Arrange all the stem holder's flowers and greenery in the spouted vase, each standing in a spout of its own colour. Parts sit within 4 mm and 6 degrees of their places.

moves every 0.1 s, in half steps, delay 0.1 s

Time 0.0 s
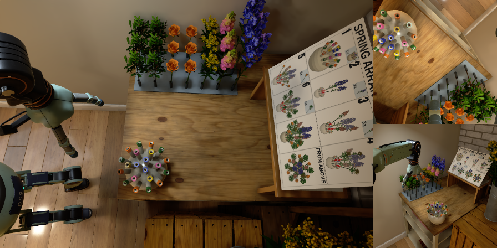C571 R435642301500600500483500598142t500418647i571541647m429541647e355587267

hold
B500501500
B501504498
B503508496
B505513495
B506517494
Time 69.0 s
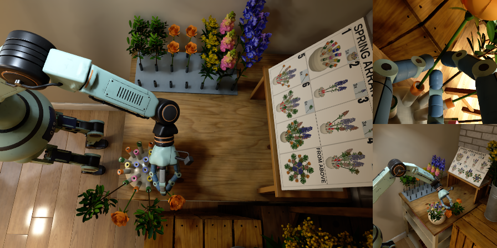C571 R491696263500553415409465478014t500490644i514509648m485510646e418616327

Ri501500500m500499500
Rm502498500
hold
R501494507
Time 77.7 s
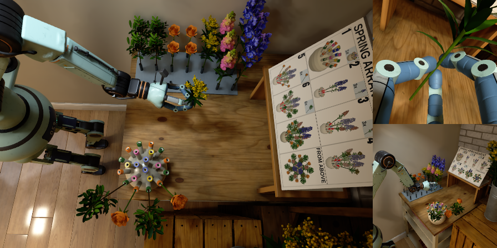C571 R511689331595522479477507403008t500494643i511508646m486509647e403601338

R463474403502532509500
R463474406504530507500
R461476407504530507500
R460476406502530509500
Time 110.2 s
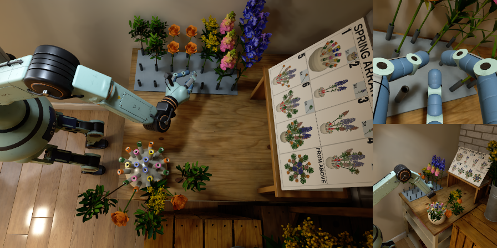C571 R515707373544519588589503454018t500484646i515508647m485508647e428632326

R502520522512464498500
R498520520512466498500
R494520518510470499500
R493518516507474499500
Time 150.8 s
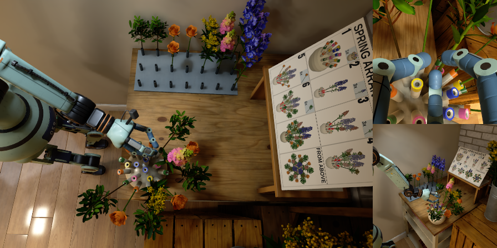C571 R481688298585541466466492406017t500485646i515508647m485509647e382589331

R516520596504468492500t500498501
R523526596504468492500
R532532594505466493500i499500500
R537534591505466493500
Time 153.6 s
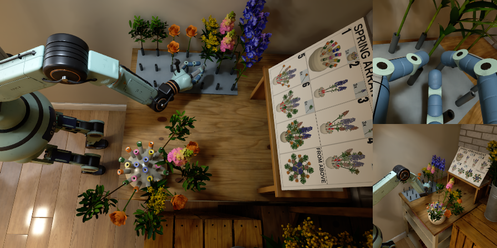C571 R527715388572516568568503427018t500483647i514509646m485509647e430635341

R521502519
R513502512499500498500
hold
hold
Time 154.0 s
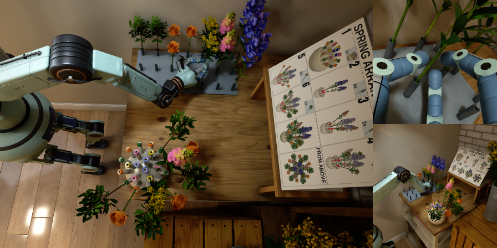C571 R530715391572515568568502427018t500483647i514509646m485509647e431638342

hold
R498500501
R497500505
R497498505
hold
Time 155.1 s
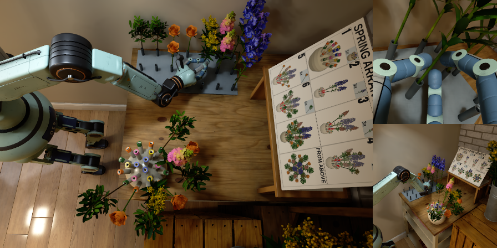C571 R530715392572515568568502427012t500490644i513508647m486508647e431637343

Rt500509496i497497500m501499500
Rt500509496m502498500
Ri498494499
Rt500507496i498492498m503496499
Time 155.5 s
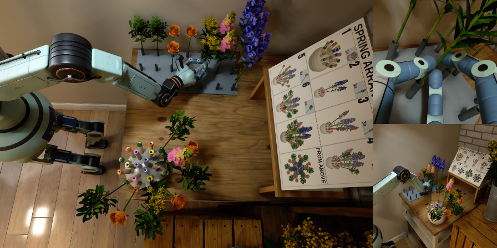C571 R529715392572515568568502427010t500493644i512509648m486509647e431637343

Ri497491497m503494498
hold
hold
R500500500
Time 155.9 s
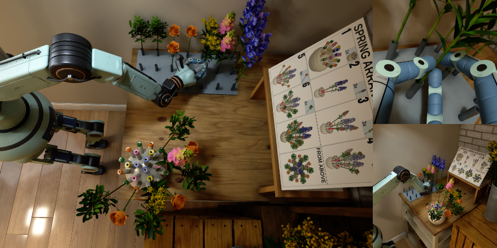C571 R530715392572515568568502427009t500493644i512508648m487508647e431637343

R497498500
R497490500
R500478500
R501462502
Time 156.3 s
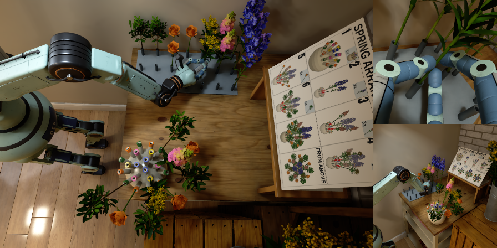C571 R529714392572515568568502427009t500493644i512508648m487508647e430635343

R501452502
R500454500
R497458497500502500500i499499498m500499499
R489468483499506498500i500499499m499499499
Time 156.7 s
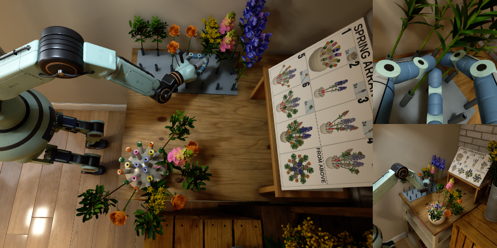C571 R529704392572515568568502427009t500493644i512508648m487508647e427628342

R478480471497512497500m498499499
R467486455496522493500i499495498m499496498
R460488443495528491500i498492497m500494498
R456488438494532492500i497491497m501492499
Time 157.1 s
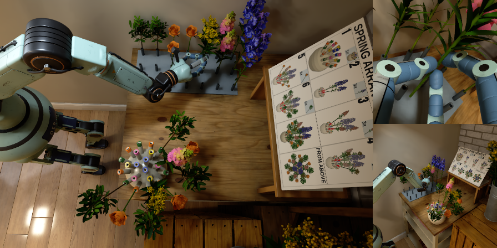C571 R524700384581513558558498419010t500494643i513510647m486510646e421620341

R457488437492536494500
R457486437491536495500
R459484438491536495500
R461482438492536496500
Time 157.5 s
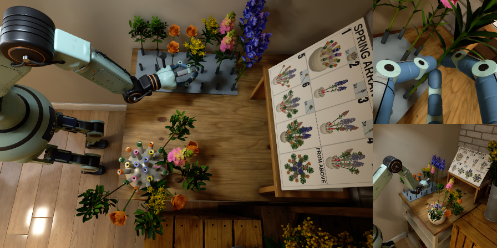C571 R515697369593512535536491407010t500493643i512508647m486508647e414612341

R463482440490536498500
R463482440490538498500
R461482441492538499500
R460482440492536499500
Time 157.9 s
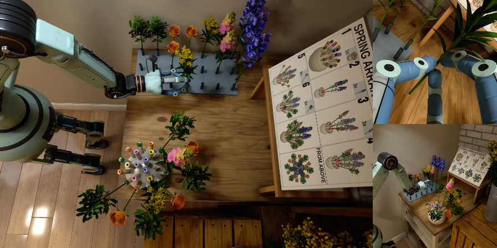C571 R507693355599512508510484402010t500493644i512508647m486508647e408605343

R460482437490536498500
R460482440490538498500
R458482441490538498500
R459482438489536499500
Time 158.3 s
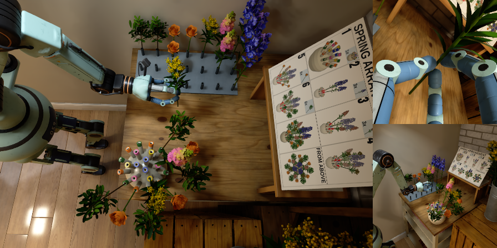C571 R498688341598511481484477404010t500493644i512508647m486508647e403601344

R460482440489536499500
R461480441490538498500
R463480440490538498500
R468480440490538498500
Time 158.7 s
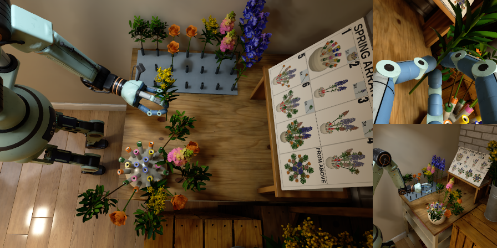C571 R489684327589507455459470414010t500493644i512508647m486508647e400599344

R473480439490538498500
R481480440490536498500
R488482439490536498500
R495486444492534496500
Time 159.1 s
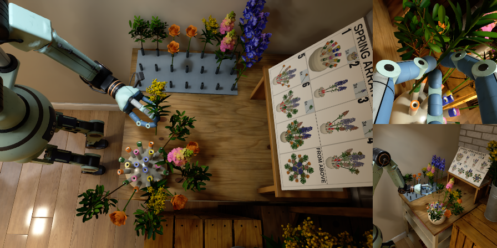C571 R483680313574502433438464430010t500493644i512508647m486508647e401600344

R499490449493530498500
R503498461496520498500
R504504473496512498500
R501504486
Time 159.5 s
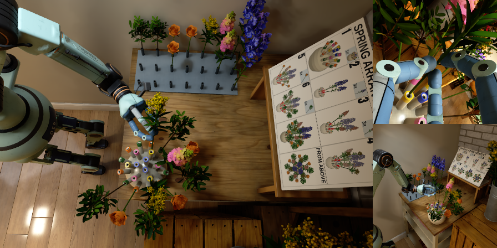C571 R482678302561498421426463444010t500493644i512508647m486508647e405603343

R502500496500502500500
R500500500
hold
hold
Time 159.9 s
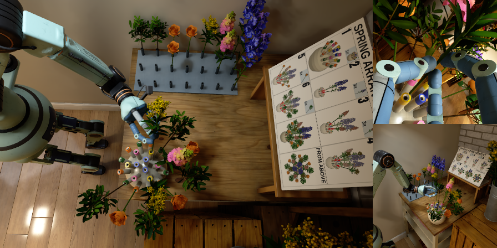C571 R482679301559498420425462446010t500493644i512508647m486508647e405603343

R500504500504502502500
R500506497510502502500
R500508497507502502500
R499510496
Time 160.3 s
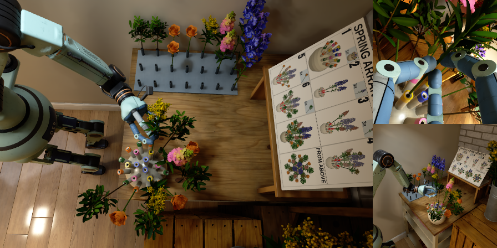C571 R482680301558502419425464445010t500493644i512508647m486508647e405603343

R497510497
R497510497
R497510497
R499510496
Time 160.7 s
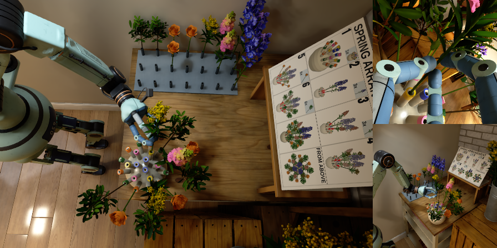C571 R482682300558502419425464445010t500493644i512508647m486508647e406604343

R499510496
R497510497
R497510497
R497510497
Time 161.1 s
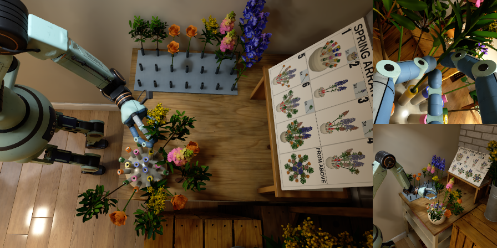C571 R482684299558502419425464445010t500493644i512508647m486508647e407605342

R499510496
R499510496
R497510497
R497512497
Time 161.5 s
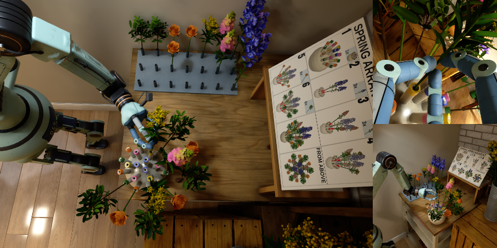C571 R481687299558502419425464445010t500493644i512508647m486508647e409606342

R497510497
R497510497
R497510497
R500510497
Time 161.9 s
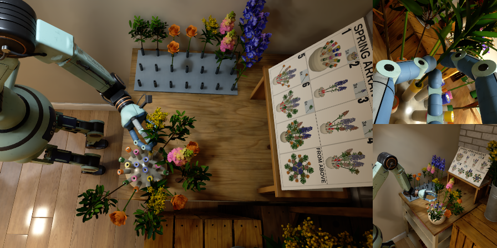C571 R481689298558502419425464445010t500493644i512508647m486508647e410608342

R500510497
R497510497
R497510497
R497510497
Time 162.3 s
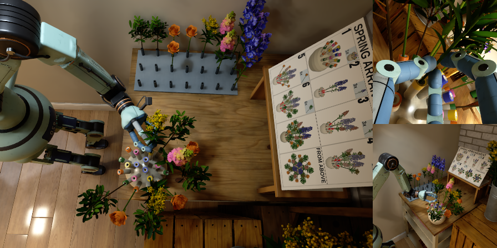C571 R480691297558502419425464445010t500493644i513508647m486508647e412609342

R500500500
hold
hold
hold
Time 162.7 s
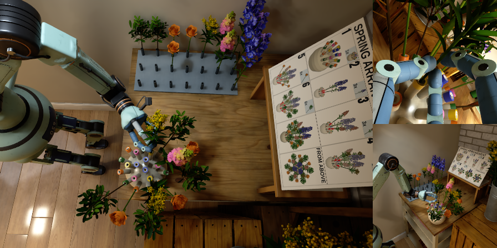C571 R480691297558502419425464445010t500493644i513508647m486508647e412609342

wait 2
R499500498t500506497i499499500m500499500
Rt500502499m500499500
Rt500499500i501500500m499500500
Rt500497500i502500499m497500499
Rm497500500
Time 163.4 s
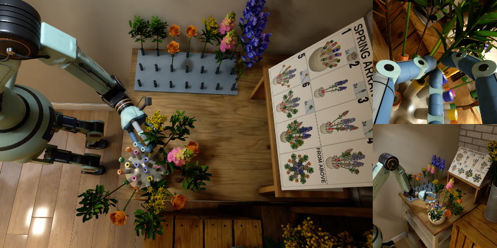C571 R480691297558502419425464445012t500492644i513510648m486509647e412609342

hold
hold
R500498500i501500500
hold
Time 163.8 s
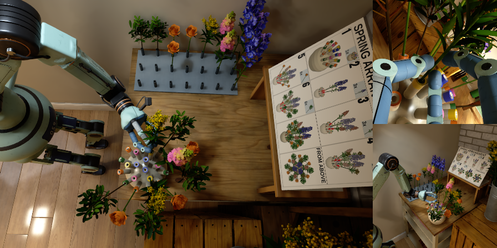C571 R480691297558502419425464445015t500490644i515510647m484509647e411609342

R498500501
R494500508
R487500519
R486500527500498500500
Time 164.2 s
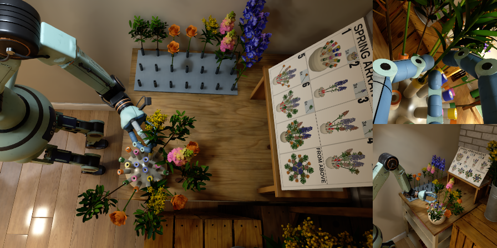C571 R479691298558502419425464445015t500490644i515510647m484509647e411608343

R489504533503496500500t500498501i500499500m501500500
R503508544506490500500t500496502i499499500
R519512557507482499500t500495502m502499499
R537518568510472499500t500495502
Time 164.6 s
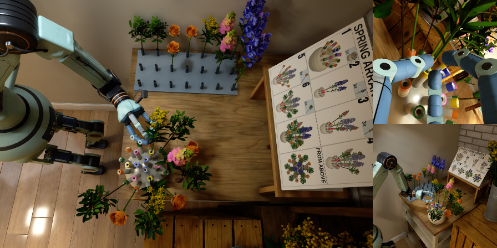C571 R479692307563504422428465440016t500488645i515509647m484509647e410608347

R549522574511468501500
R555522574511466501500
R559520573512464498500
R559520570512464498500
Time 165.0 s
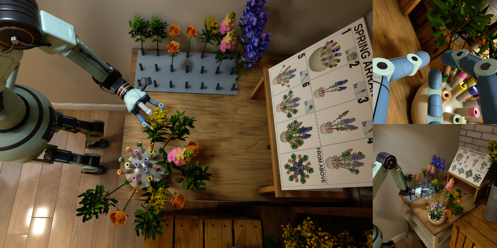C571 R490697324579510440444471422018t500484646i515509647m485508646e411610350

R560520572512464498500
R560518572514464498500
R562518574514464498500
R560516572513464500500
